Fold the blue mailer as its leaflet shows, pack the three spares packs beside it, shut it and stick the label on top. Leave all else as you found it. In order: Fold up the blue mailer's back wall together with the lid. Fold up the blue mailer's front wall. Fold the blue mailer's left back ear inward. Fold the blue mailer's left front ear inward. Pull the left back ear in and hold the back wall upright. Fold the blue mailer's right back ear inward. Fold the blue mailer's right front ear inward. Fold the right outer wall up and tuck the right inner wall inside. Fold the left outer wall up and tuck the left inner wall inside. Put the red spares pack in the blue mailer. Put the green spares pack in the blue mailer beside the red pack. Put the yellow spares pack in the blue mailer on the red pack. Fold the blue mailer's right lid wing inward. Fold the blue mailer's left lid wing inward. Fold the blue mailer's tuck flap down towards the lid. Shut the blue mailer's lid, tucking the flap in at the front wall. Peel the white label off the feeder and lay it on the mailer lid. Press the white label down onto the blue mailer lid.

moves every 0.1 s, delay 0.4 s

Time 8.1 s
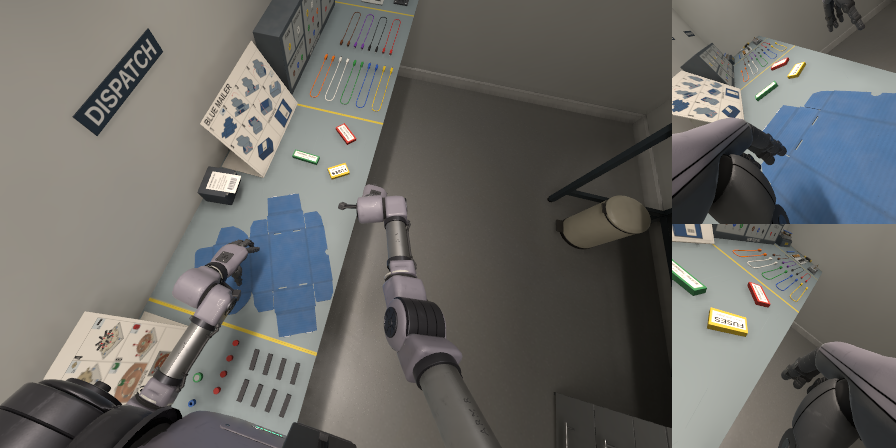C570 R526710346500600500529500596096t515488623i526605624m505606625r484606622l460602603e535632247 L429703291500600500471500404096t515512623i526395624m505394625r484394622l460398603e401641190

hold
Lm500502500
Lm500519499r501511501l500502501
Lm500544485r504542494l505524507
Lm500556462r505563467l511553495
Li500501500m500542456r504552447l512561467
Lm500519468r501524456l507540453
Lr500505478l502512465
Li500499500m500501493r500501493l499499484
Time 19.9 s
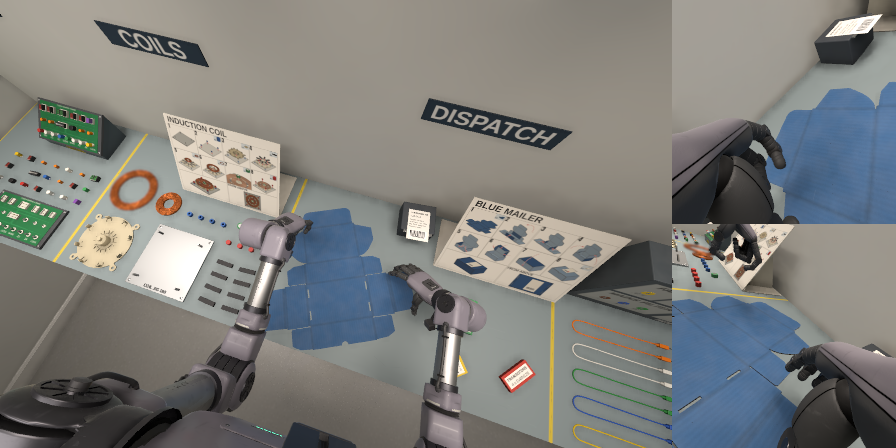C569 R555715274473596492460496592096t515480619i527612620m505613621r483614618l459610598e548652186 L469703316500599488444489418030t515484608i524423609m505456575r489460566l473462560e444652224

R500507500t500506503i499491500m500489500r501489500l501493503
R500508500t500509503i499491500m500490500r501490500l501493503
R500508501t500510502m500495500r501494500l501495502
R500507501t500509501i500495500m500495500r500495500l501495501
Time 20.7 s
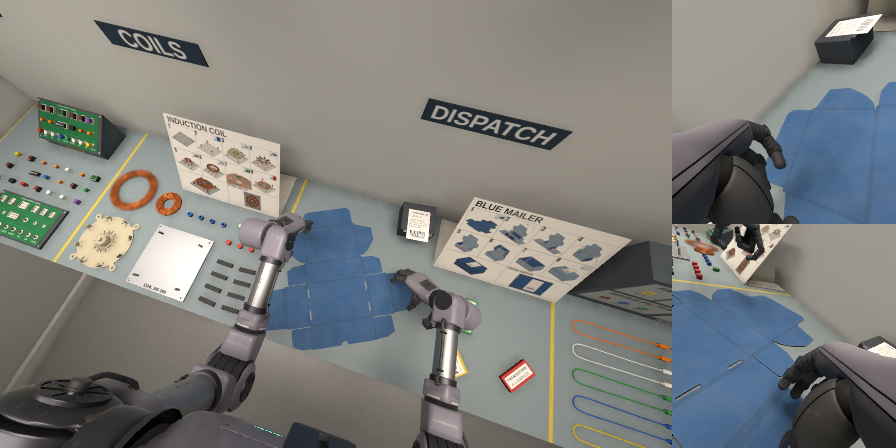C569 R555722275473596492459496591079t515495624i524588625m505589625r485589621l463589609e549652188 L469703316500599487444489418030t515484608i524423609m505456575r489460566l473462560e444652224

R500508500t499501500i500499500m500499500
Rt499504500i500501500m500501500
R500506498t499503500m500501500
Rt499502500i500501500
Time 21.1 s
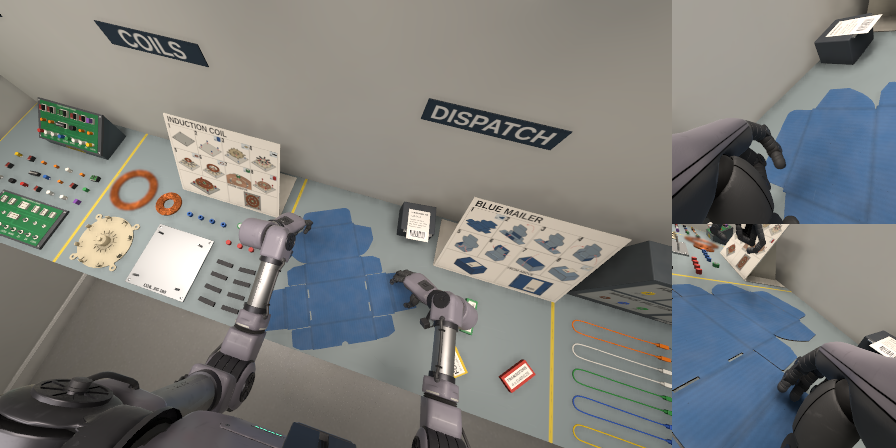C568 R555727277473596492459496591068t516503625i524586625m505586625r486586621l464586609e550653192 L469703317500599488444489418030t515484608i524423609m505456575r489460566l473462560e445653225

R500506497t499510500i500495500m500497500 L501501502
R501506493499502500500t499519500i499490500m500495500 L510509511
R502506489499504500500t499524498i499489499m500494499 L521518521
R503506486499506501500t500519499i500495500m500497500 L526522525
R502506484499507501500t499510499i500501500m500501500 L526522526
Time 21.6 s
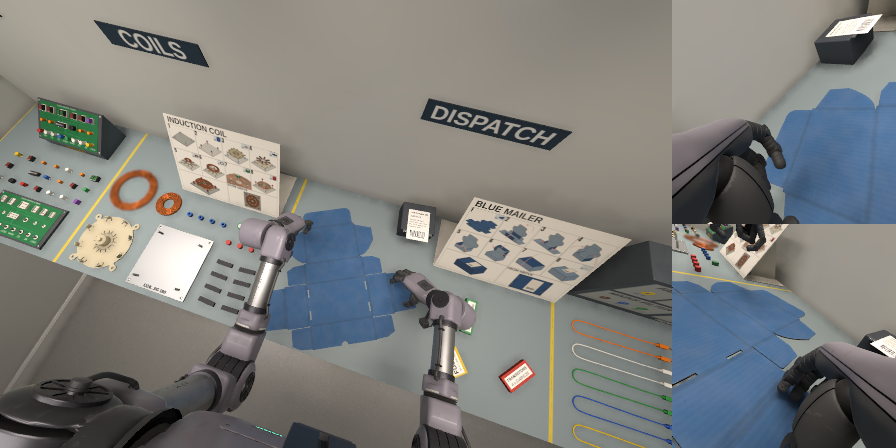C568 R555727277473596493459495591066t517504625i524585625m505585625r486586621l464586609e550653192 L469704317500599487444489418030t515484608i524423609m505456575r489460566l473462560e445653225

R502505480498508501500t499496500i501505500m500503500 L525522525500499500500
R502505477498509501500t499491501i501506500m500503500 L526523525
R502505477498510501500t499490501 L526523525
R502505476498510500500t500490501i500504500m500502500 L524521524
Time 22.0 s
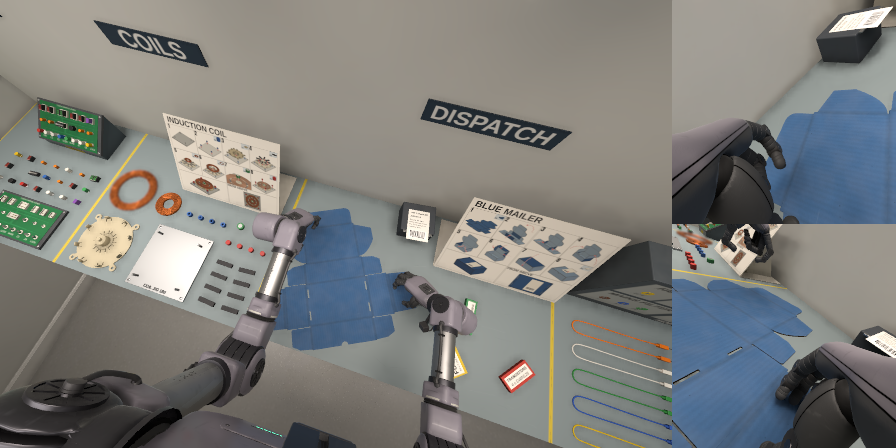C568 R556727275473596496464494593039t516524624i523576625m505580625r485593621l464586609e549653186 L477711326500599487444489418030t515484608i524423609m505456575r489460566l473462560e452651236

R501505476498509500500t500491500 L515513515
R500505477498509501500t500495500i500501500m500499500r501491501l500498500 L505505505
R499505479498508501500t500495500i500503500m500501500r501490501l500501500
R499505485497505501500r501489501l500501500
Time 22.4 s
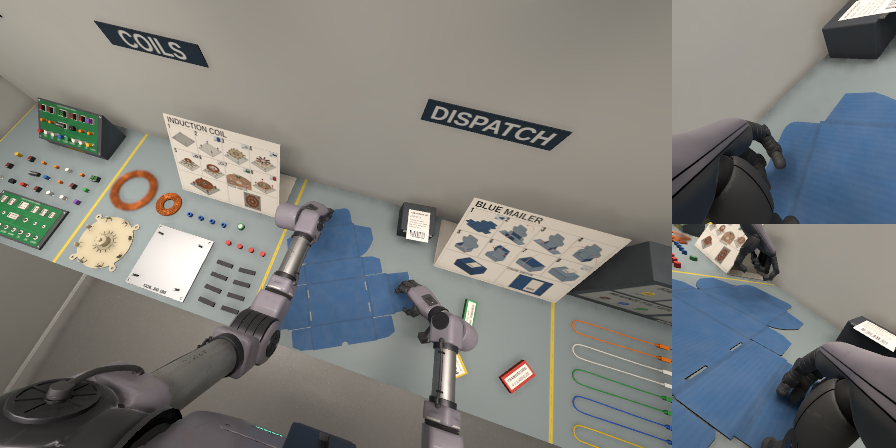C568 R557727267472596499477494597051t515517624i524582625m505584625r485593621l464586609e548651175 L488721337500599486445489418030t515484608i524423609m505456575r489460566l473462560e460646251

Rt500497500r501487501
Rr501486501
R500500499500500500500r501485501
Rr501485500
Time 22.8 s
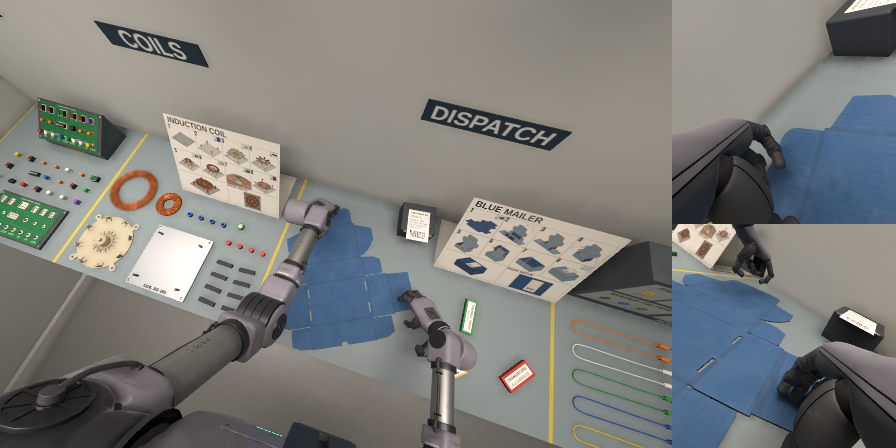C568 R558728260473596504488493599060t515510624i524584625m505584625r485593621l464586609e546649168 L491723340500599487445489417030t515484608i524423609m505456575r489460566l473462560e460645253

Rr501490500
Rr500496500
Rr500499500
R499500498 L496501499500502501500
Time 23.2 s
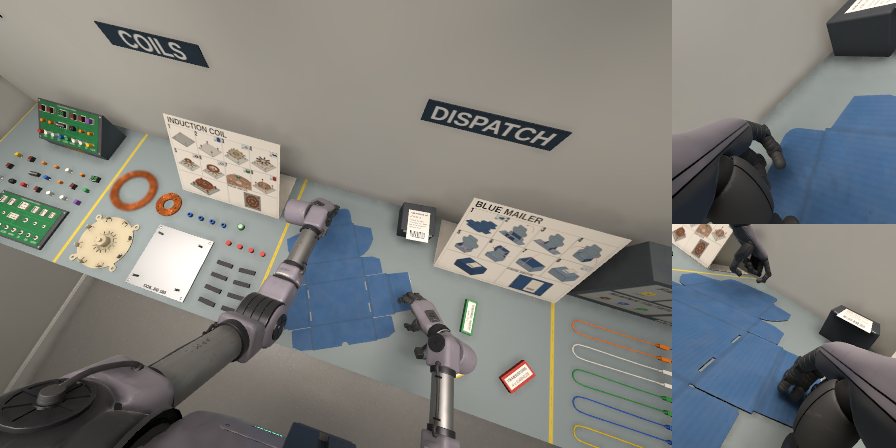C568 R558727260473596505489492599063t515508624i524586625m505585625r486582622l464586609e546649167 L491723340500599487445489417030t515484608i524423609m505456575r489460566l473462560e460645253

R499494498r500502500 L483502498502507503500
R500488499r500503500 L469502496505512506500
R500485500r499506500 L463503495505515507500
R500487497499501500500r499506500 L465503496505515507500
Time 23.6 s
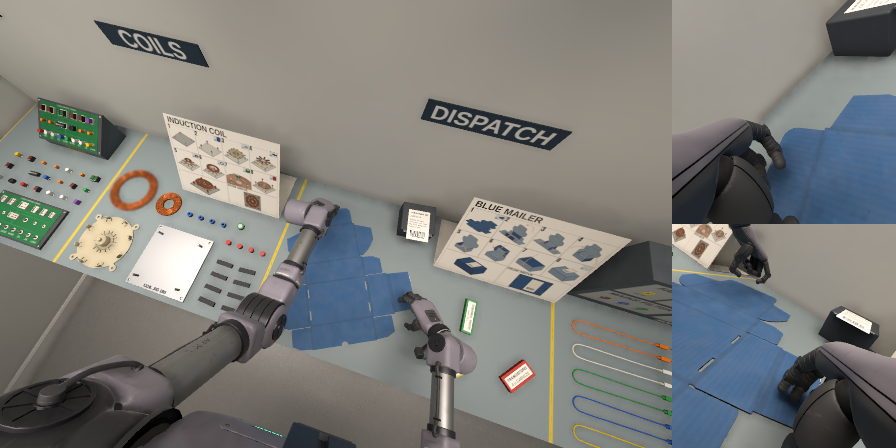C568 R558727260473596504489493599063t515508624i524586625m505585625r486579622l464586609e546649168 L491723340500599487445489418030t515484608i524423609m505456575r489460566l473462560e460645253

R499493489498505501500 L465502497505514507500
R498499482497507501500 L464503496505514507500
R498501486 L464503495505515507500
R500500497499501500500 L468504496505514507500
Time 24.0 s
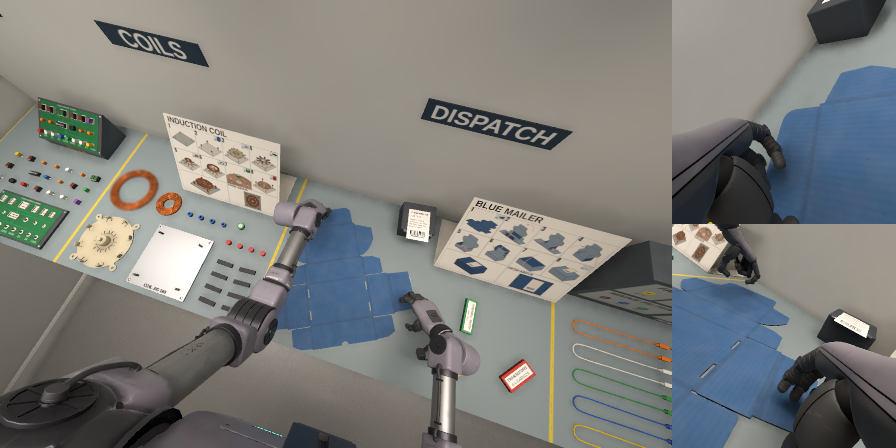C569 R558722258473596504490493599063t515508624i524586625m505585625r486583622l464586609e545648164 L478723338489599494431489429030t515484608i524423609m505456575r489460566l473462560e452647249

R501500501 L478507499504509504500
L488512499502505502500
L496515499
L500514500
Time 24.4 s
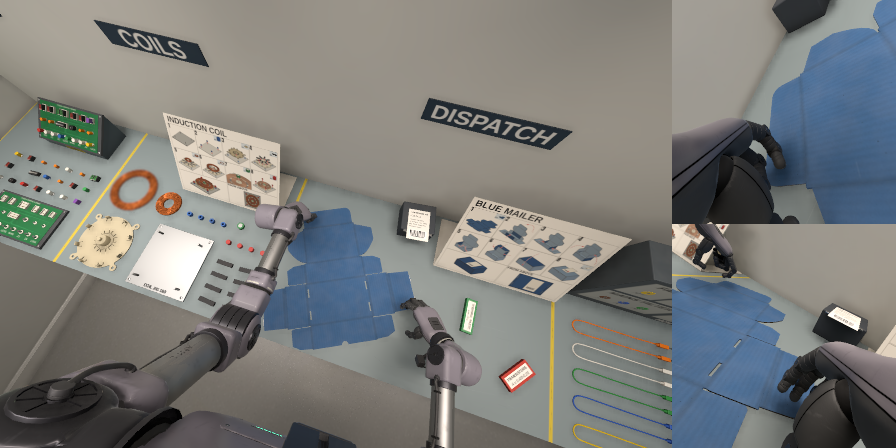C569 R557721253472596503496496600063t515508624i524586625m505585625r486586622l464586609e543646159 L461725336478597507417485446030t515484608i524423609m505456575r489460566l473462560e442649246

hold
L500502500
hold
hold
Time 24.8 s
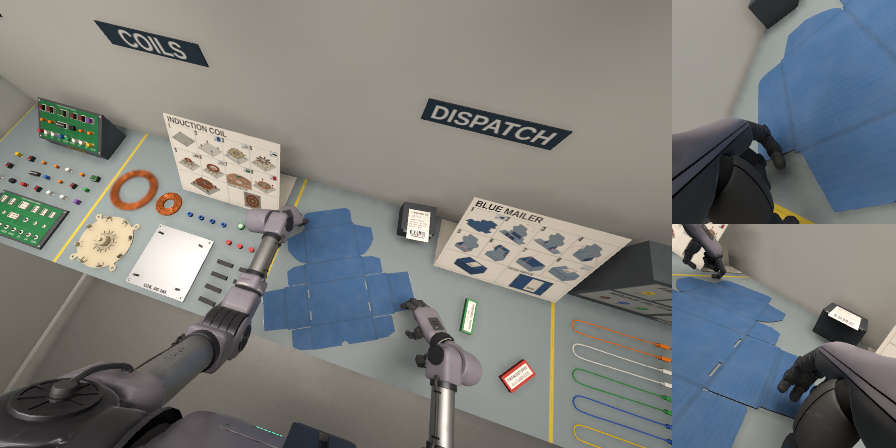C569 R557721253472596502496497600063t515508624i524586625m505585625r486586622l464586609e543646159 L458729336477597510415485449030t515484608i524423609m505456575r489460566l473462560e441649247

L505501500
L511501501i500500501
L517500504
L521500507
L524501508
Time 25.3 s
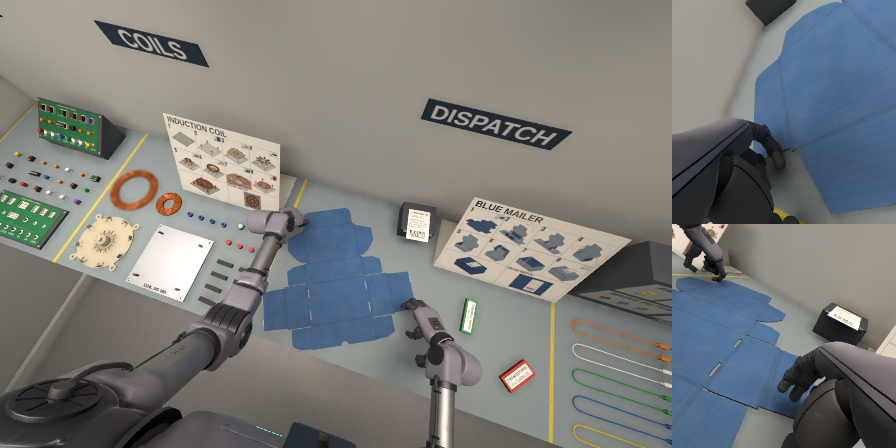C568 R558721255472596502496497600063t515508624i524586625m505585625r486586622l464586609e544647161 L458731337477597510416485449029t515484608i524423609m505456575r489460566l473462560e442649248

L525501508i500495502
L524501507
L524501507i500494502
L526502506i501494502
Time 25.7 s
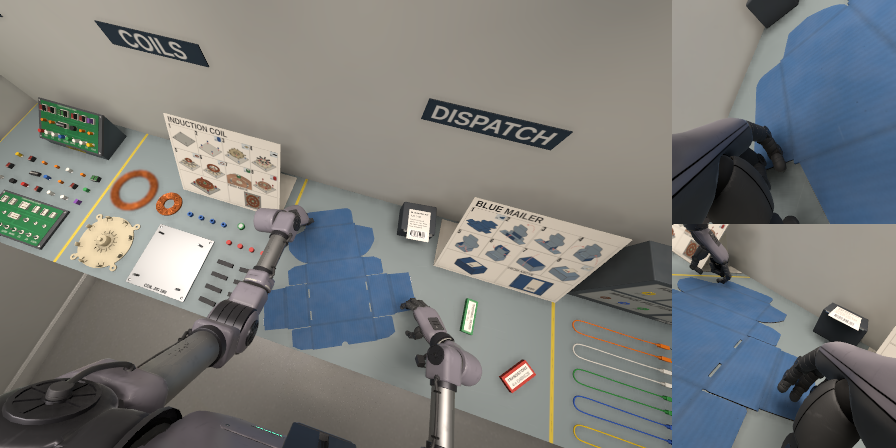C569 R557721253472596502496497600063t515508624i524586625m505585625r486586622l464586609e543646159 L466730339477597510415485449028t515484608i523427609m505456575r489460566l473462560e447647251

L525502505i501493502
L525502503
L524502503i501493502
L525502502
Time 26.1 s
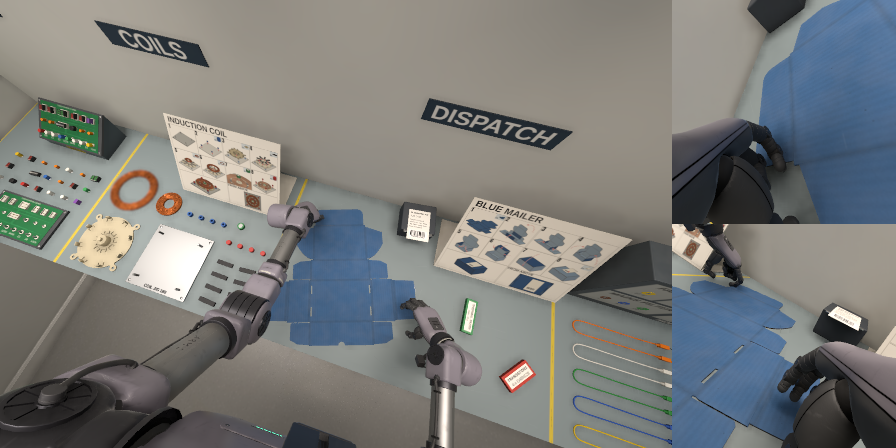C569 R557721253472596502496497600063t515508624i524586625m505585625r486586622l464586609e543646159 L475730342477597510415485449028t515484608i523426609m505456575r489460566l473462560e454644256

L522502501i501494502
L521502500
L519501500
L509497498
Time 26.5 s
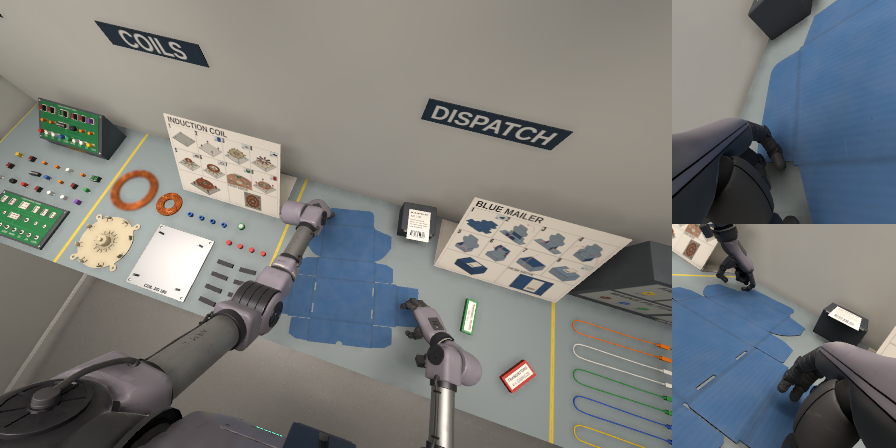C568 R558721255472596502496497600063t515508624i524586625m505585625r486586622l464586609e544647161 L486731345477597510416485449030t515484608i524423610m505456575r489460566l473462560e461641261

L499492497499498500500
L494492497497493498500i500501499
L495494497496489495500i500504498
L498497496495485493500i500505498
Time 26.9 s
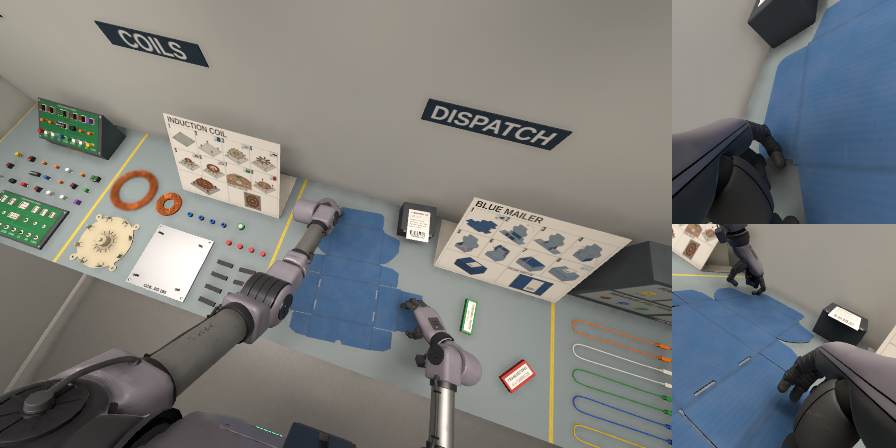C568 R558721255472596502496497600063t515508624i524586625m505585625r486586622l464586609e544647161 L492730345477597510415485449031t515484608i524420611m505456575r489460566l473462560e465639263

L499498495494484492500
L499498495494484492500
L499497495495484492500
L499498494494484492500
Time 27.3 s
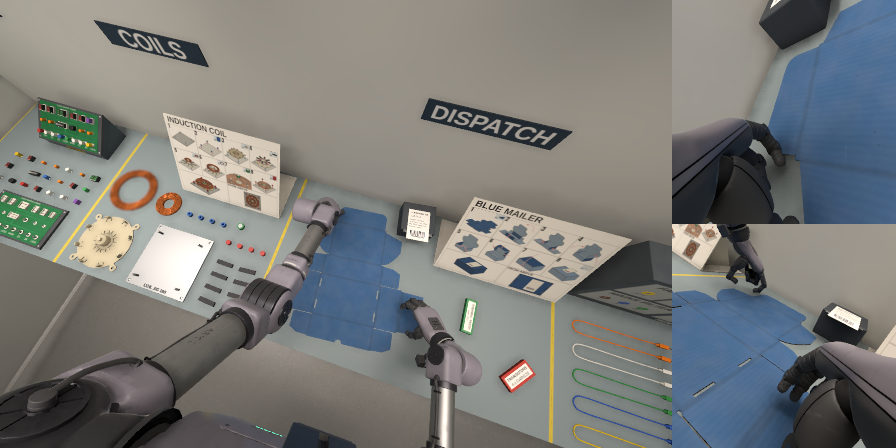C569 R557721253472596502496497600063t515508624i524586625m505585625r486586622l464586609e543646159 L491727343481598503421487440031t515484608i524421610m505456575r489460566l473462560e463641258

L499498495495485493500
L499499498497491496500
hold
hold
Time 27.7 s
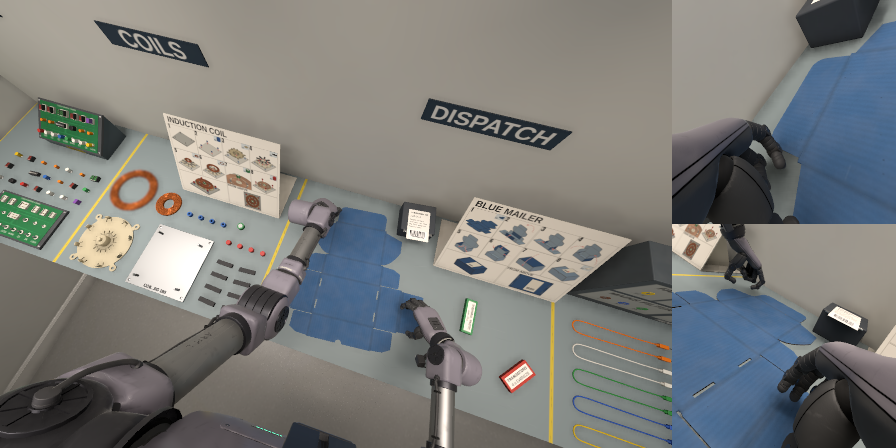C568 R558721255472596502496497600063t515508624i524586625m505585625r486586622l464586609e544647161 L491727341494599491437489423029t515484608i524423609m505456575r489460566l473462560e461644256

hold
R505507505 L503503504500499500500
R510514510500499500500 L505505507500498500500
R510515511500498500500 L505503507
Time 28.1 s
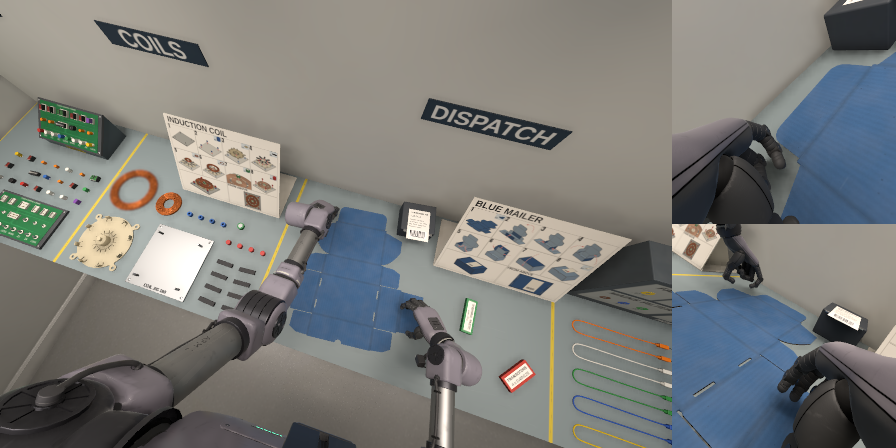C569 R557721253472596502496497600063t515508624i524586625m505585625r486586622l464586609e543646159 L491726339500599487445489417029t515484608i524423609m505456575r489460566l473462560e460644254

R505513505
R501512500
R500511498
R500511497
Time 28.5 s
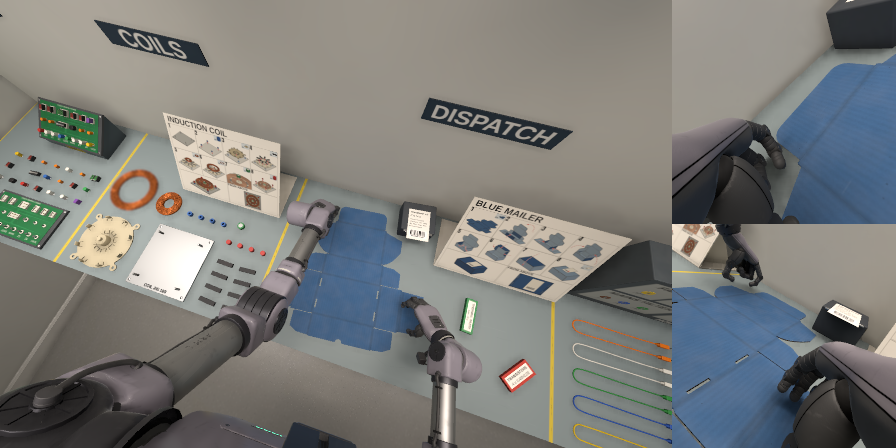C569 R560724256472596502495497600063t515508624i524586625m505585625r486586622l464586609e546648164 L493727341500599487446489417029t515484608i524423609m505456575r489460566l473462560e462642257

Rr500503501
Rt498502500r500503502
Rt497502500r500503502 L499500499
R498511495t496503500 L499501499
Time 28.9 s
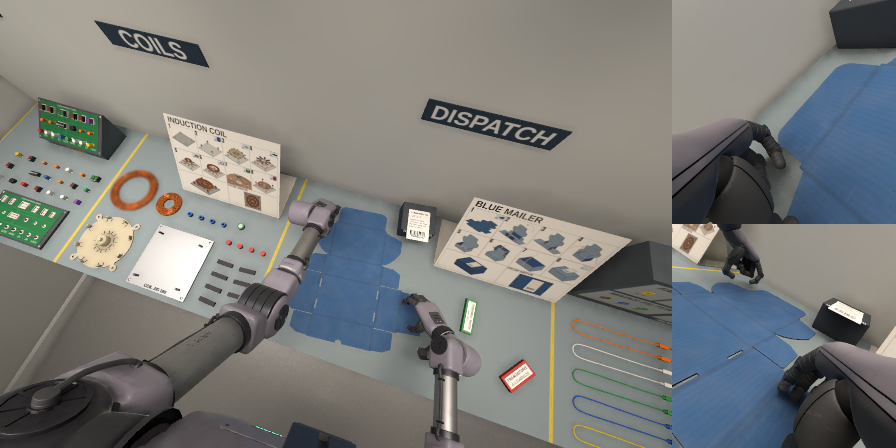C569 R561727258473596503494495600064t517507624i524586625m505585625r486584620l464586609e547648165 L493727341500599487446489416029t515484608i524423609m505456575r489460566l473462560e462642257

R497513494t495503500r500502502 L498505497
R497514494r500501502 L498509496500499500500
Rt494504500 L498511496
R497515494 L498510496
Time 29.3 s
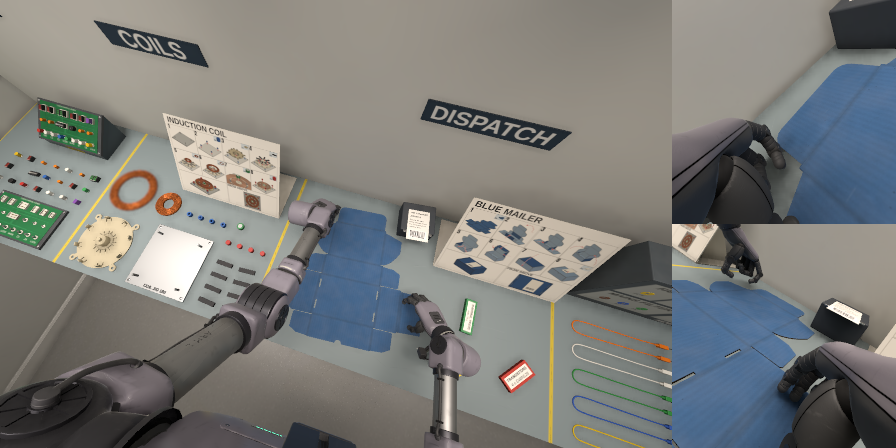C568 R561727259473596504494495600065t518506624i524586625m505585625r486587621l464586609e547649167 L492728342500599487447489416029t515484608i524423609m505456575r489460566l473462560e462643258

Rt493505500r500500503 L498505495
L497502492
Rt492506500r500500503 L497501489i500500501
L497501489
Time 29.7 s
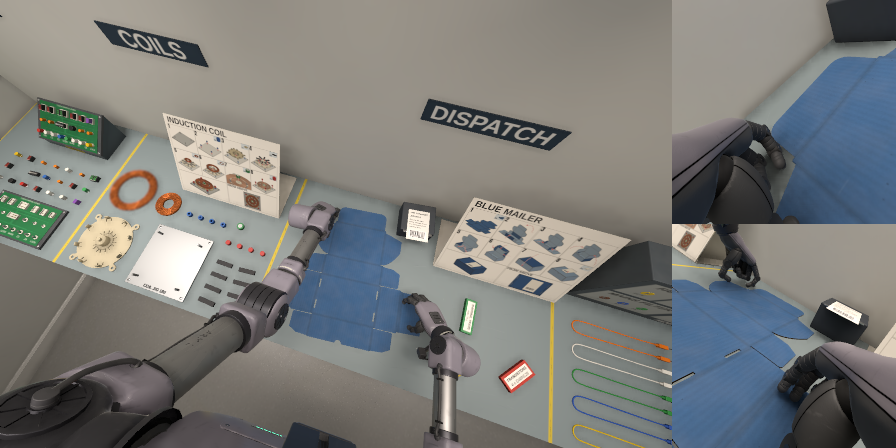C568 R561727259474596504494495600065t518506624i524586625m505585625r486587621l464586609e547649167 L492732340501599487447490416029t515484608i524423609m505456575r489460566l473462560e462642259

Rt493507500 L498501492
Rt493507500
Li500503500
Rt494507500 Li500504500
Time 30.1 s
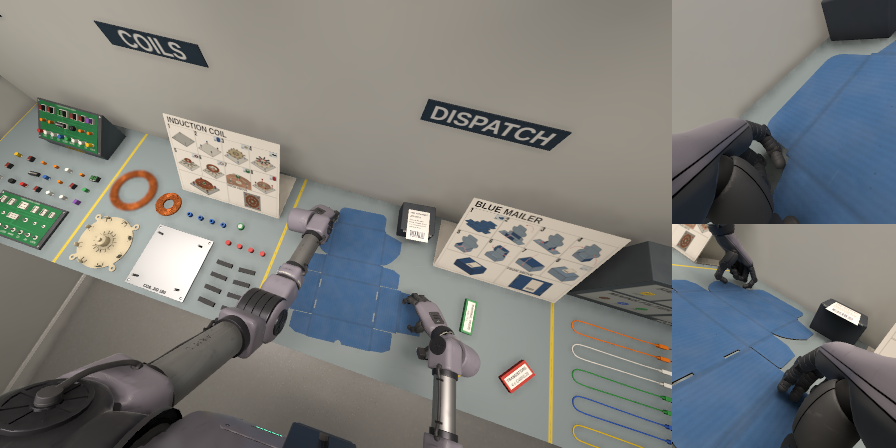C568 R561727260474596504495494600065t516506624i524586625m505585625r486586622l464586609e547649166 L491732338501599488447490416030t515484608i524421610m505456575r489460566l473462560e461644254

Rr500501501
Rt495507500 L500501496i500505499
L500500496
L500496496502501498500i499506499
Rt496507500 L500491495505501496500
L499487493508501495500
